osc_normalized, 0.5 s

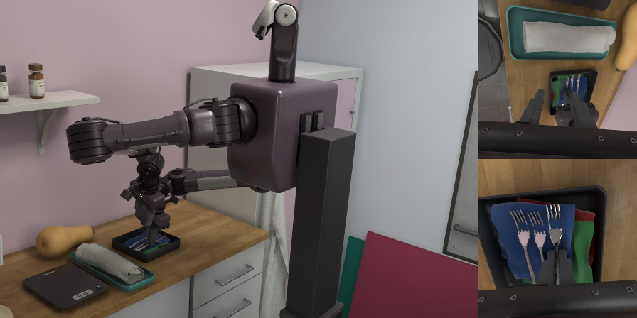R 524 37 913, 13 1 -99, -99 -6 -13, 5. L 417 164 1073, 35 -17 -92, 94 3 35, 40. Base. Camera -739 1156 1708, 60 -75 -27, -77 -64 6

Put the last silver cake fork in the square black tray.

[-0.004, 0.000, -0.006, -0.003, 0.003, 0.000, 0.64, 0.000, 0.000, 0.000, 0.000, 0.000, 0.000, 0.28, 0.000, 0.000, 0.000]
